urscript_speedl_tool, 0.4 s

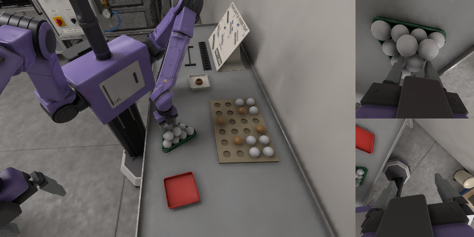R -340 399 66, 0 100 0, -67 0 -75, 94. L -90 671 459, 0 100 0, -85 0 -52, 52. Base. Camera 1623, -5 80 60, 100 7 0

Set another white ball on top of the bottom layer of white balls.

speedl(in_tool([0.000, 0.000, 0.000, 0.00, 0.00, 0.00]), a=5) # right
rq_move(0) # right
speedl(in_tool([0.000, 0.000, -0.032, 0.00, 0.00, 0.00]), a=5) # left
rq_move(114) # left
set_base([0.000, 0.000, 0.000])
